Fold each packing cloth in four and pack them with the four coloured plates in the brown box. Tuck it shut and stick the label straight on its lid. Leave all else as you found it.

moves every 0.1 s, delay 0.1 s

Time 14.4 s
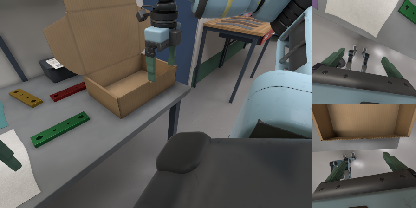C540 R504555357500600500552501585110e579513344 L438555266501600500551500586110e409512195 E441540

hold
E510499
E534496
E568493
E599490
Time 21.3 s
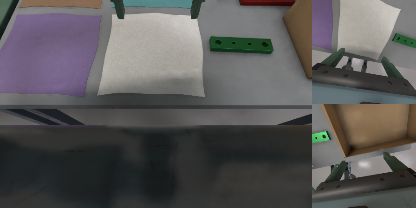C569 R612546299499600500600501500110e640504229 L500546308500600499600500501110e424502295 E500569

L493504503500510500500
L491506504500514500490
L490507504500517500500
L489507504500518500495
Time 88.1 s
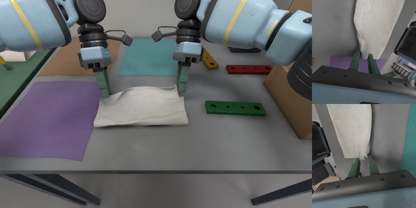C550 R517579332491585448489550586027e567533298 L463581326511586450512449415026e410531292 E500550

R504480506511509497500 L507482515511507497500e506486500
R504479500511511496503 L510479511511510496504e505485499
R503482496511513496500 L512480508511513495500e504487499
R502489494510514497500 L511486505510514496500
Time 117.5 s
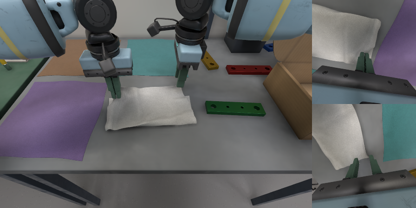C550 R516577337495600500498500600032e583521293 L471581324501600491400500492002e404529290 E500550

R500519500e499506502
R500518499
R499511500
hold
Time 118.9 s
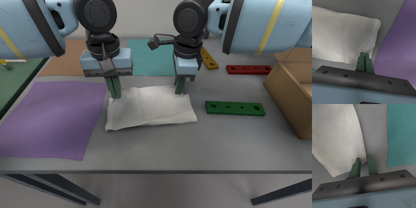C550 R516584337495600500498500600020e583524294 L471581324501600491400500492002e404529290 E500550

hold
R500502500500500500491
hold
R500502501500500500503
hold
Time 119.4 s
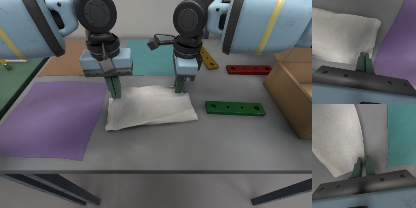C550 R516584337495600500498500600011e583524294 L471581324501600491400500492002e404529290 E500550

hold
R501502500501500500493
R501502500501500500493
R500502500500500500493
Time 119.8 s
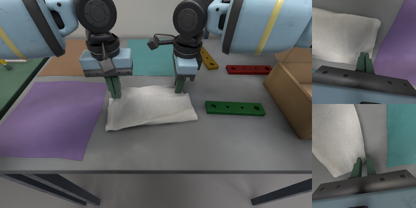C550 R516584337495600500498500600009e583524294 L471581324501600491400500492002e404529290 E500550

hold
hold
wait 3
R501499499 L500498499500499500500
R501494497 L499495498
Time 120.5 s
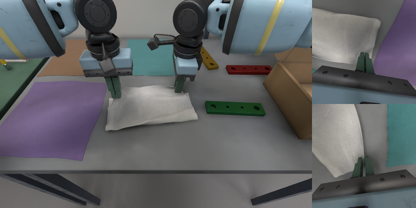C550 R516584337495600500498500600009e583524294 L471581324501600491400500492002e404529290 E500550

R501487495 L499490496500497500500
R501481492500499500500 L499486493500496500500
R501479489 L500484492500495500500
R501479487500498501500 L500484491500495500500
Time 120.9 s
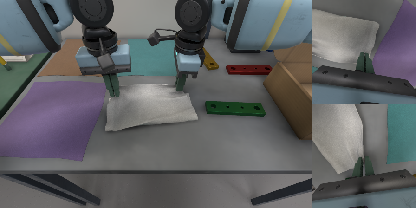C550 R516578334495600500497500600009e585521293 L471576322501600491401500487002e402526289 E500550

R502480487e508487494 L499486490500495500500
R502482486500499500500 L499487489500495500500
R501483485 L500486488500495500500
R501483484499499500500 L500486486500495500500e496488495
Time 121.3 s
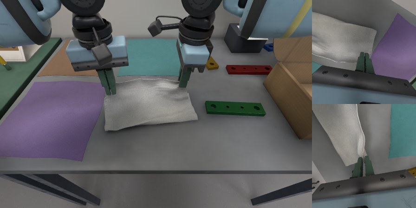C550 R517571329495600500496500600009e588517291 L471570318502600492402500480002e401524287 E500550

R501483482499498500500 L500487485500494500500
R501484480 L500488485499494500500
R501485479500499500500 L500489485499495500500
R501487478500499500500e507489493 L500491484500495500500
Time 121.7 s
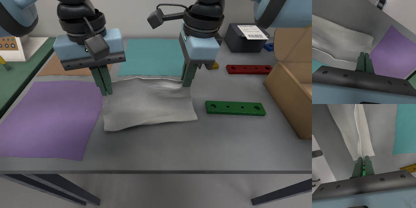C550 R518562320495600500493500600009e591512288 L471563311503600491404500471002e398519285 E500550

R501491478500499500500e508490493 L500495483500495500500
R501494478500499500500e507493494 L501498483500495500500
R501498478499499500500e507496495 L501500483500495500500
R502500478 L501500483500495500500
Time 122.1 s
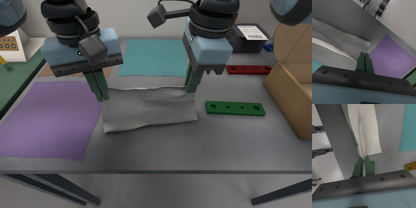C550 R518559311495600500492499600009e594509286 L471562305503600492407500464002e397517284 E500550

R501502477 L501501483500496500500
R501504478 L501503484499496500500
R501504483 L501503488499497500500
R500503490 L501502492500498500500
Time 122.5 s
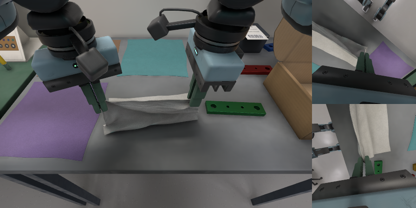C550 R519560301495600500492500600009e597509284 L471562297504600492409500457002e395517282 E500550

R500501496
hold
R500500500
hold
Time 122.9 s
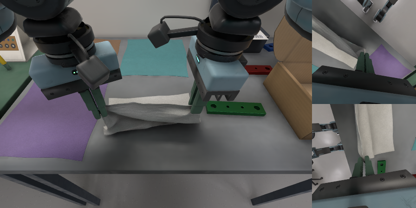C550 R519560299495600500492500600009e598509284 L472563295504600492410500456002e394517282 E500550

hold
hold
hold
hold
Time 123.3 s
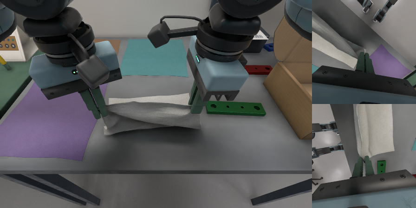C550 R519561299495600500492500600009e598509284 L472563295504600492410500457002e394517282 E500550

hold
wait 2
R501503501 L500502501
R501507502 L500505503500501500500
R501511505 L501509507500503500500
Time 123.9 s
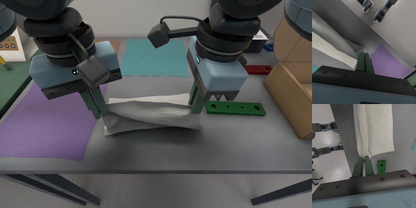C550 R519561299495600500492500600009e598509284 L472563295504600492410500457002e395517282 E500550

R502514508 L501512510500504500500
R502514510498500500500e499506503 L500512512500505500500
R502512512495500500500 L500510514500506500500
R501509514493500500500 L500509516500506500500e506503504
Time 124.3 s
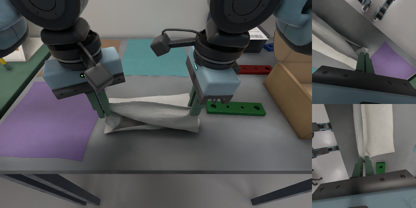C550 R520566302495600498492501600009e598512285 L472567299503600492408500462002e395520284 E500550

R501508516493500500500 L500508516500506500500
R501507518493500500500 L500507517501507500500
R501507518493500500500 L500507517500507500500
R501507518493500500495 L500508517500506500500
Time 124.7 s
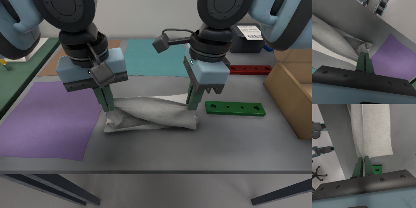C550 R520571310495599486491514599003e594518289 L472572307503600492404500472002e398523286 E500550

R501508517493500499500 L500509516500506500500
R500509516492500499500 L500510515500505500500
R500510516492500500500 L500510514500505500500
R500510515492500500500 L501511514501505500500
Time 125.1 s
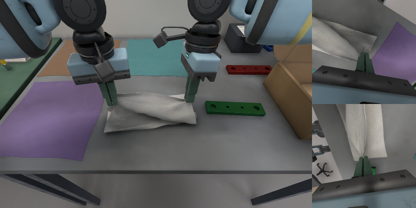C550 R520574318496596474492526596003e588523292 L472576314502600491402500480002e400526288 E500550

R501511514492500500500 L501512514501504500500
R501511514492500500500 L500512513500504500500
R500511513492500500500e481508507 L500511512500504500500e505502503
R500508509494500499500e485504504 L500509509500503500500
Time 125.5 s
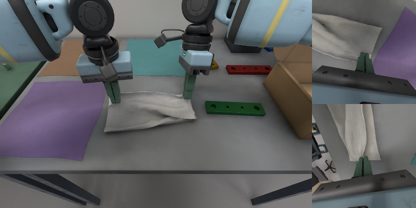C550 R520578323495593463491536593003e583527294 L472580319501600491401500486002e402529289 E500550

R500504505497500499500e490503503 L500505505501502500500
R500502502e497504501 L500502502
Re500501500
hold
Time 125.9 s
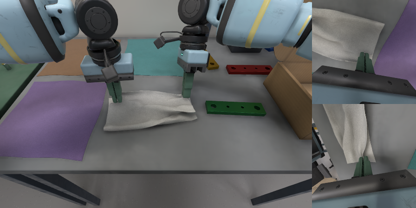C550 R520580326496591458492542590003e579528296 L472583322501600492401500490002e403529290 E500550

hold
R500500502499500500520 L500500500499500500520
L500500500
R500500501
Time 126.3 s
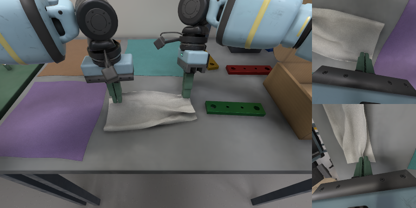C550 R520581326496590458492542590006e578529296 L472583322501600491401500490006e403529290 E500550

hold
hold
hold
hold
R500499507502500500500 L497500500
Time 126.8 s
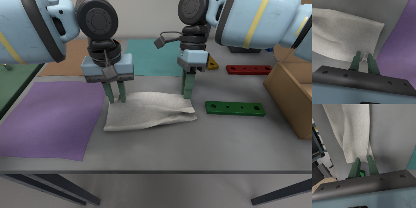C550 R520581326496590457492542590023e578529296 L472583322501600491401500490022e403529290 E500550

R500498514503501500505 L493500501
R499495515506503500500 L487499502
R500491513508505499512 L485498503500500500504
R501483506511509498500 L488497503
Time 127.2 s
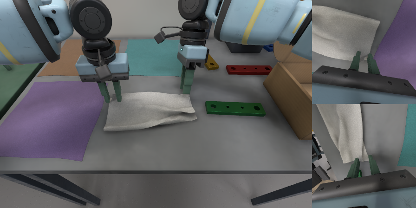C550 R520579331495593463494537593034e577528296 L468583323501600491401500490022e401529289 E500550

R501478499512513498512 L493495503500500500512
R502479496512514498500e520477490 L497489504
R502484494510514498505 L499484504499500500510
R501489492507516498500 L500481503
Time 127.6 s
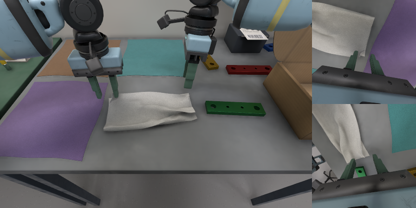C550 R521571331493598481513520597056e583520293 L465579324501600491401500490043e399528287 E500550

R500493491505517499506 L501481502499500500508
R500496489504518500500 L503486502
R500496487504518500505 L504491501499500500508
R499497485504518500500e512488491 L507493501
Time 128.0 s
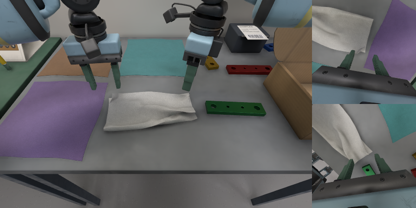C550 R521567326491599492542511590067e591514289 L466572325501599489401500490062e401525288 E500550

R498497483504518500506e511488491 L509494502499500500507
R499497482504518500500e510488491 L512496501
R498497481504518500505e508488491 L515497501499500500507
R498497479503518500500e507488491 L518496502
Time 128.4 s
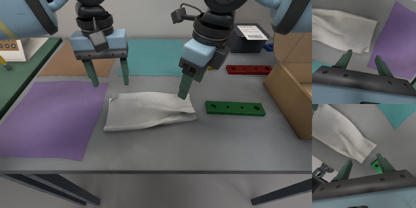C550 R520566320491600501562505578078e595510286 L470570326501599488401500490075e405524289 E500550

R497498478503517500505e505488492 L520497502499500500507
R497499478504517500500 L521498502
R497500478503516500500e503493495 L521499501
R498500482502512500500e503500498 L517499501
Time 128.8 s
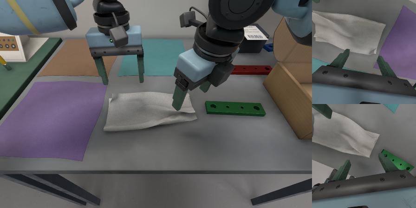C550 R519566310492599509580501560083e597505282 L479569327501599487401500490083e412523292 E500550

R499499489501508500500e502503500 L511500501499500500500e510496502
R499500495501504500500 L505500500e506497501
R499500498500501500503 L501500500500500500503
hold
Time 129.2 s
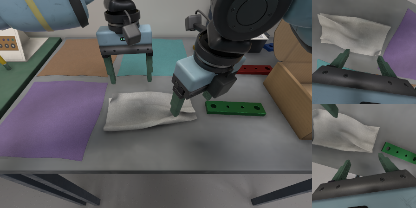C550 R519566306493599512586500551084e598505281 L483568327501599486401500490083e417522293 E500550

hold
hold
hold
R493500499500503500500 L504501500
R484501498500506500497 L509503500500500500496
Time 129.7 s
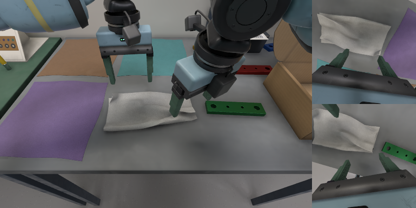C550 R519566306493599512586500551086e598505282 L483569327501599486401500490086e417522293 E500550

R473503496501511500500 L516506499
R465506495501515500500 L520510499499500500500
R465510496501518500500 L519513498
R469513498501519501497e464494507 L515515498499500500500
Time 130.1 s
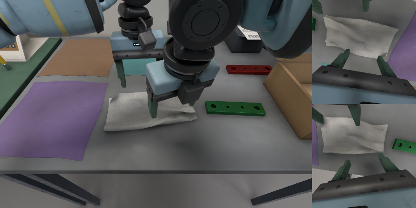C550 R506567304496599514594499534083e587502285 L491572326501599485401500490082e423524295 E500550

R478516501501517501500 L509518497
R486519502500514500500 L505521496500500499497
R493526503500508500500 L502522497e497509501
R496530504 L501521499e499507501
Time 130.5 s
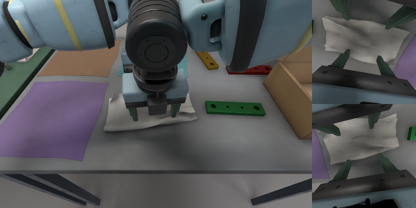C550 R497575304499599515599499511080e573502288 L494580325502599485401500490079e426528296 E500550

R499525502 L500515499
R500515500 L500509500
R500507499 L500505500
hold
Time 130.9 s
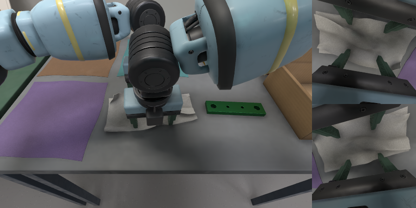C550 R497584305499599516600500510080e571507291 L494586325502599485401500490079e425531296 E500550

hold
hold
L500502500
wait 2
R500502500500500500490 L500502500499500500490
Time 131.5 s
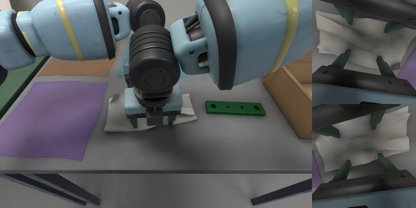C550 R497584305498599516600500510080e571507291 L494586325502599485401500490079e425531296 E500550

R500502500500500500490 L500502500499500500490
R501502500500500499490 L500502500500500500500
R501502500499500499503 L500502500500500500504
hold
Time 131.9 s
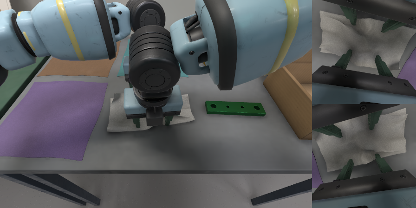C550 R497584305498599516600500510067e571507291 L494586325502599485401500490073e425531296 E500550

hold
hold
R500502500500499499490 L500502500500500500490
R500502500500499499490 L500502500500500500490
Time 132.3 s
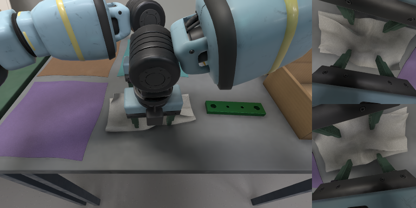C550 R497584305498599515600500510072e571507291 L494586325502599485401500490073e425531296 E500550

R500502500500500500490 L500502500500500500490
R501502500500500500503
R501502500500500499495 L500502500499500500493
R501502500500500499490
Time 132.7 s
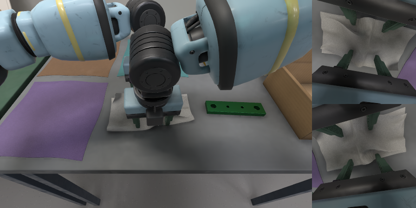C550 R497584305498599516599500510066e571507291 L494586325502599485401500490063e425531296 E500550

R501502500500500499490
R501502501500500499503
R501502501500500499493 L500502500500500500493
R500502500500499500490
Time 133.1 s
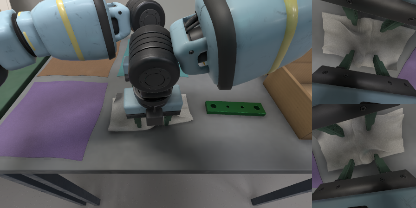C550 R497584305498599516600500510059e571507291 L494586325502599485401500490051e425531296 E500550

R500502500500499500490
R501502500500500499490
hold
hold
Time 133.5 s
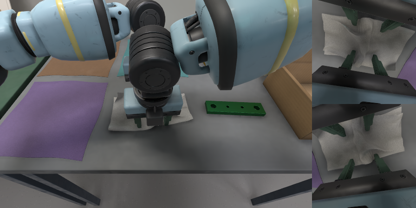C550 R497584305498599516600500510057e571507291 L494586325502599485401500490050e425531296 E500550

L500502500500500500503
R501502500500500499503
hold
hold
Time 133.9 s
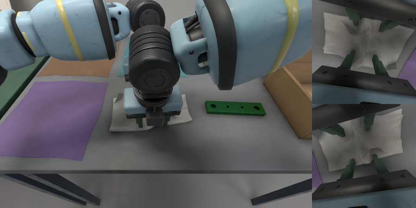C550 R497584305499599516600500510052e571507291 L494586325502599485401500490052e425531296 E500550

R500502500499499500490 L500502500499500500490
R500502500499499500490 L500502500499500500490
R501502500500500499500
hold
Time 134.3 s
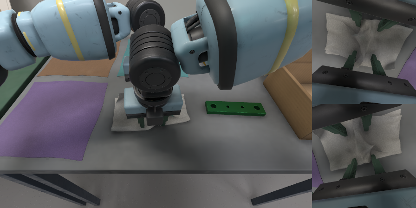C550 R496584305498599515599500510043e572507291 L494586325502599484401500490043e425531296 E500550

hold
R501502501500500500493 L500502501500500500493
hold
R501502500
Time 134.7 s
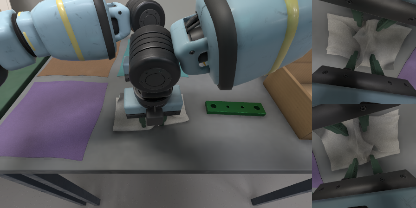C550 R496584305498599516600501510036e572507291 L494586325502599485401500490036e425531296 E500550

L500502500
R501502500500500499492 L500502500500500500492
hold
R501502500500499499503 L500502500500500500503
hold
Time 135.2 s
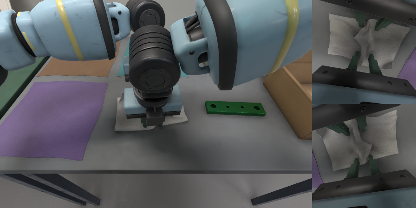C550 R497584305498599516600500510029e571507291 L494586325502599485401500490028e425531296 E500550

hold
R500502500499500500490 L500502500499500500490
R500502500499500500490 L500502500499500500490
hold
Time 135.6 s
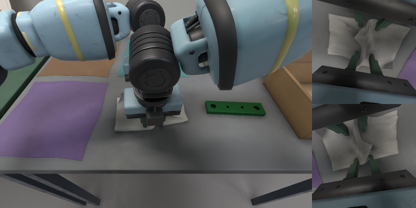C550 R497584305498599516599500510024e571507291 L494586325502599485401500490029e425531296 E500550

R501502500500500499500
R501502500500500499493 L500502501500500501493
hold
L500502500500500500500
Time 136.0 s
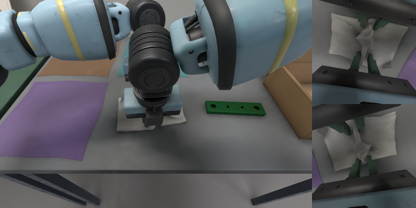C550 R497584305499599516600500510016e571507291 L494586325501599485401500490015e425531296 E500550

hold
hold
R501502500500500500492 L500502500500500500492
R501502500500500500492 L500502500500500500492
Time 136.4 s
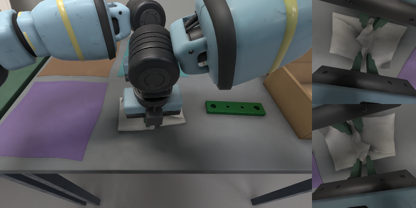C550 R497584305499599516600500510016e571507291 L494586325502599485401500490015e425531296 E500550

hold
L500502500499500500495
hold
hold
